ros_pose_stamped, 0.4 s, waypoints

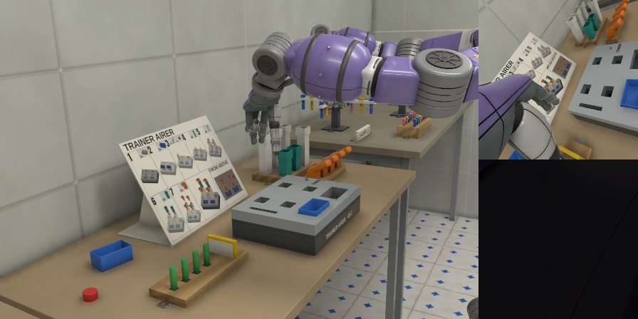R 528 -310 303, 0 0 -100, -26 97 0, 62, tips 15 8 125, 24 85 126, 6 85 126, -10 40 66. L 627 237 303, 0 0 -100, -51 86 0, 96, tips 15 12 123, 24 -105 124, 6 -106 125, -10 -40 66. Base. Camera 424 1258 563, 24 -93 -27, -97 -24 -4
right_pose: {position: {x: 0.5275, y: -0.3099, z: 0.3026}, orientation: {x: -0.131, y: 0.991, z: 0.001, w: 0.002}}
right_gripper: {position: 0.0624}
right_thumb: {thumb_x: 0.0151, thumb_y: 0.0078, thumb_z: 0.1247}
right_index: {index_x: 0.0243, index_y: 0.0852, index_z: 0.1259}
right_middle: {middle_x: 0.0063, middle_y: 0.0851, middle_z: 0.1258}
right_ring: {ring_x: -0.0098, ring_y: 0.0402, ring_z: 0.0658}
left_pose: {position: {x: 0.6270, y: 0.2367, z: 0.3028}, orientation: {x: -0.263, y: 0.965, z: 0.002, w: 0.001}}
left_gripper: {position: 0.0960}
left_thumb: {thumb_x: 0.0151, thumb_y: 0.0123, thumb_z: 0.1230}
left_index: {index_x: 0.0240, index_y: -0.1055, index_z: 0.1243}
left_middle: {middle_x: 0.0061, middle_y: -0.1062, middle_z: 0.1253}
left_ring: {ring_x: -0.0103, ring_y: -0.0401, ring_z: 0.0660}
base: {forward: 0.0000, left: 0.0000, turn_left: 0.000}

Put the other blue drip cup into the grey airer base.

right_pose: {position: {x: 0.5280, y: -0.3089, z: 0.3027}, orientation: {x: -0.131, y: 0.991, z: 0.000, w: 0.001}}
right_gripper: {position: 0.0628}
right_index: {index_x: 0.0243, index_y: 0.0854, index_z: 0.1259}
right_middle: {middle_x: 0.0062, middle_y: 0.0853, middle_z: 0.1259}
right_ring: {ring_x: -0.0098, ring_y: 0.0404, ring_z: 0.0651}
left_pose: {position: {x: 0.6276, y: 0.2380, z: 0.3021}, orientation: {x: -0.263, y: 0.965, z: 0.001, w: 0.000}}
left_thumb: {thumb_x: 0.0151, thumb_y: 0.0120, thumb_z: 0.1231}
left_index: {index_x: 0.0236, index_y: -0.1056, index_z: 0.1243}
left_middle: {middle_x: 0.0062, middle_y: -0.1062, middle_z: 0.1253}
left_ring: {ring_x: -0.0103, ring_y: -0.0401, ring_z: 0.0659}
base: {forward: 0.0119, left: 0.0329, turn_left: -0.063}
